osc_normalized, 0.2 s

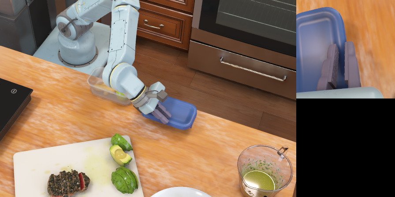R 577 -392 62, 77 -1 -64, -1 -100 1, 11. Camera 837 -1274 1244, -22 61 -77, 93 37 3

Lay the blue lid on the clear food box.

[-0.090, 0.032, 0.258, 0.002, 0.001, -0.014, 0.76]
